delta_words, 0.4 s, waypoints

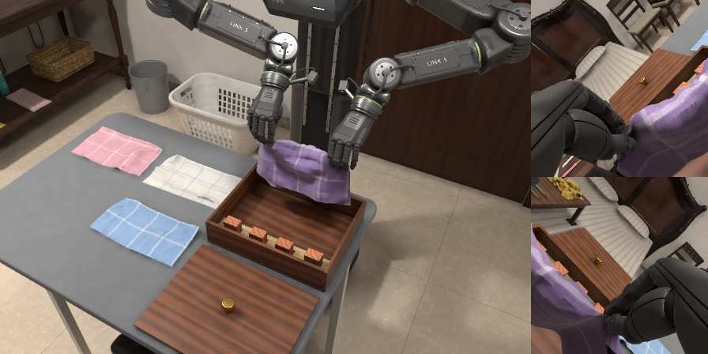R 7 640 852, -6 99 -16, -33 -17 -93, 0, tips 13 32 105, 19 42 106, 3 40 106, -11 39 102, -24 40 92. L 152 642 771, -11 98 -14, 60 18 78, 0, tips 15 -35 105, 16 -48 104, 3 -43 106, -10 -40 102, -23 -41 92. Base. Camera 848, 0 66 75, 100 0 0

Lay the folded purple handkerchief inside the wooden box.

R right 22 down 69 away 41 tipaway 2 tipright 1t505537477i496477488m502488493r500500500l500501500 L right 22 down 67 away 43 tipaway 2 tipright 1t504462475i501517492m501514493r500500500l500500500 B500500500
